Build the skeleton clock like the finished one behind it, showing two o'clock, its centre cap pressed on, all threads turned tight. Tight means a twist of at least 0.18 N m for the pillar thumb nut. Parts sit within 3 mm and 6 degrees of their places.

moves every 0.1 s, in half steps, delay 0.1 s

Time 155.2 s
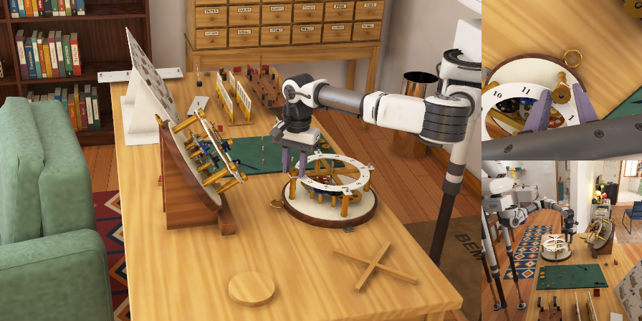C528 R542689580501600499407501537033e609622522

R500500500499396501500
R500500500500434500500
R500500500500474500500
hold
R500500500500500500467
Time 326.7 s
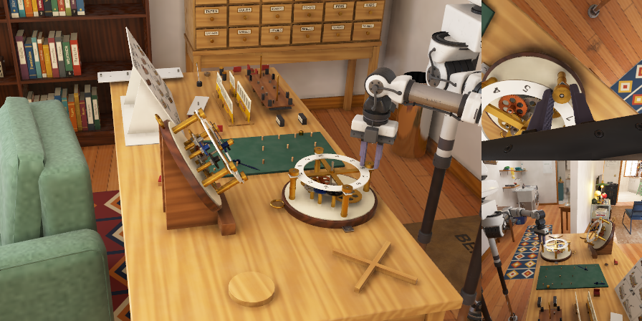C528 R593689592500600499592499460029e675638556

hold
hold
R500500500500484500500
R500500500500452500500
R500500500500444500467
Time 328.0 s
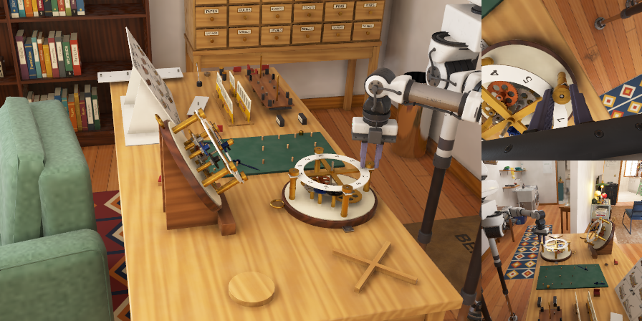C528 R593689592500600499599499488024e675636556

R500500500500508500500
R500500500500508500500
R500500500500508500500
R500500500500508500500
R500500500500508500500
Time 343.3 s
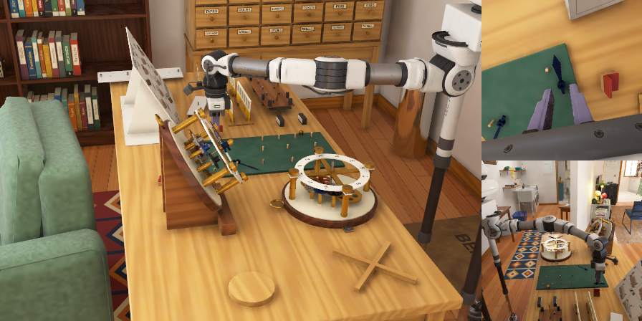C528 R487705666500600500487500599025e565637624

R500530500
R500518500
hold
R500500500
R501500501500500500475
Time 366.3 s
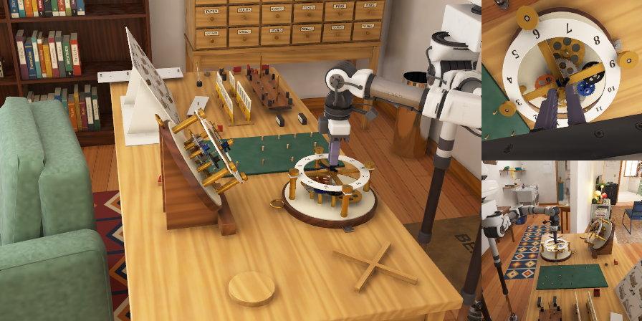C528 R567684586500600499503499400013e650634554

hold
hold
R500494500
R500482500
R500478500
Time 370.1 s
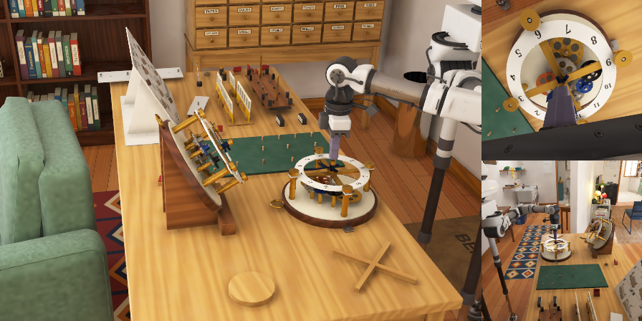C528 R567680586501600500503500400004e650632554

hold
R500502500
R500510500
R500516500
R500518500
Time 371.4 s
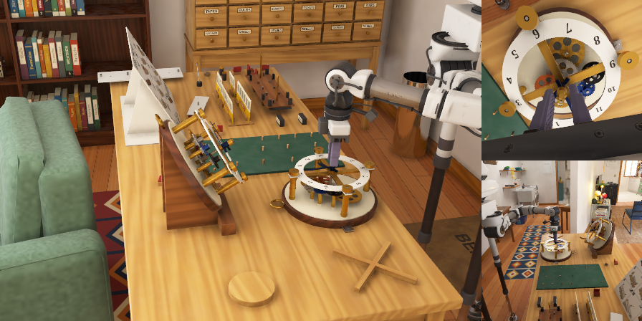C528 R567684586501600500503500400023e650634554

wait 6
R500498500
R500496500
hold
hold
R500498500
R500498500500500500510
hold
hold
hold
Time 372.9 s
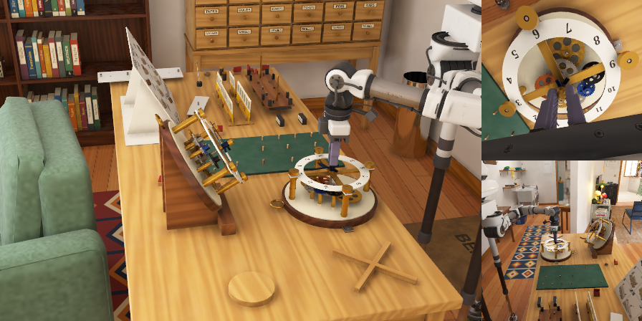C528 R567684586501600500503500400013e650634554

hold
R500502500
hold
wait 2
R500478500
R501454501500500500536
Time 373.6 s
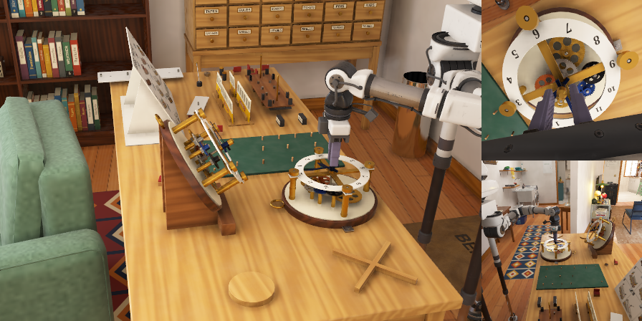C528 R567682586501600500503500400023e650633554

R507428501
R516416504
R531412508
R545420510
R555438511e554448513
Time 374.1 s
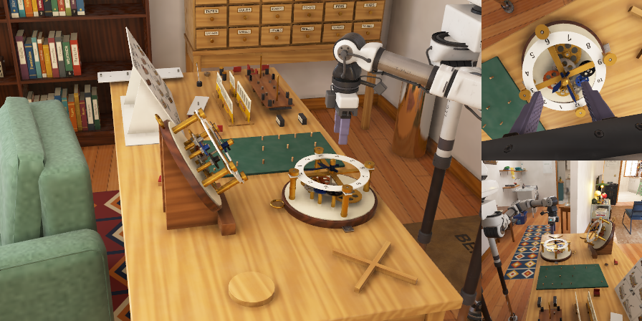C528 R572664587500600500503500400059e652625555

R557456513e560448516
R550472512e551468513
R538484509
R521494504
hold
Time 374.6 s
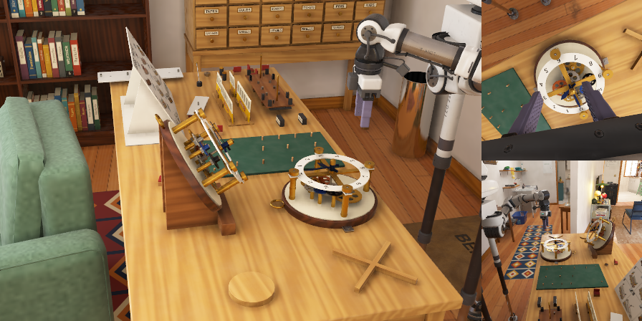C528 R584655590500600499503499400059e665617558

R500500500
hold
hold
hold
hold
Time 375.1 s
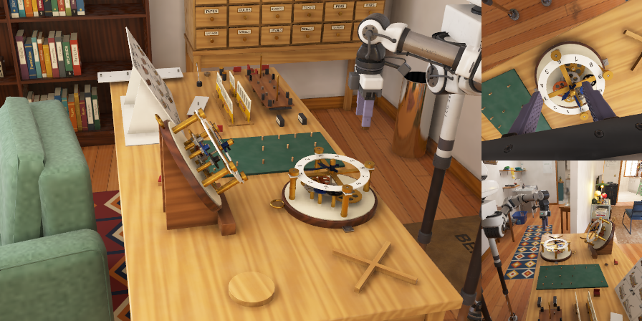C528 R584655590501600500503500400059e665617558

hold
hold
hold
hold
hold
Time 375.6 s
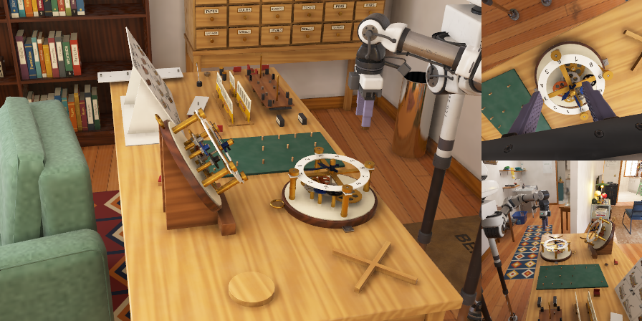C528 R584655590501600500503500400059e665617558

done
